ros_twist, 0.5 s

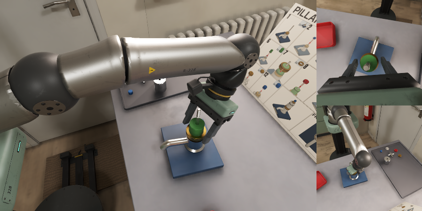R 675 -57 100, -42 -12 -90, -28 96 0, 69. Base. Camera 527 -292 530, 13 63 -76, 95 -31 -9

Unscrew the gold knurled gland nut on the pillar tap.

twist: {linear: {x: -0.001, y: -0.001, z: 0.000}, angular: {x: 0.00, y: 0.02, z: -0.09}}
gripper: {position: 0.045}
cmd_vel: {linear: {x: 0.000, y: 0.000}, angular: {z: 0.000}}
